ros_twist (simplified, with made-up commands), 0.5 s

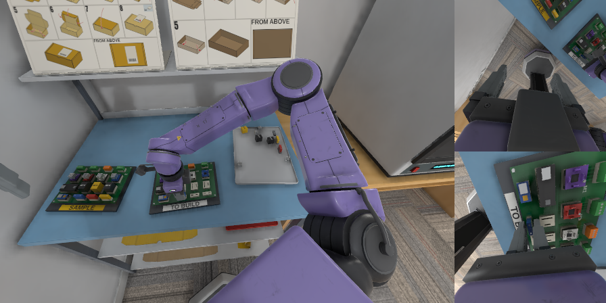R 438 -81 41, 0 1 -100, 90 -44 0, 17. L 441 210 309, 0 0 -100, 0 -100 0, 94. Base. Head -35 48. Camera 114 -46 569, 55 -39 -74, -58 -82 0

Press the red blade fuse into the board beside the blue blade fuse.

right_twist: {linear: {x: -0.001, y: -0.017, z: 0.061}, angular: {x: 0.00, y: 0.00, z: -0.06}}
right_gripper: {position: 0.017}
left_twist: {linear: {x: 0.000, y: 0.000, z: 0.000}, angular: {x: 0.00, y: 0.00, z: 0.00}}
left_gripper: {position: 0.094}
cmd_vel: {linear: {x: 0.000, y: 0.000}, angular: {z: 0.000}}
head: {pan: 0.00, tilt: 0.00}
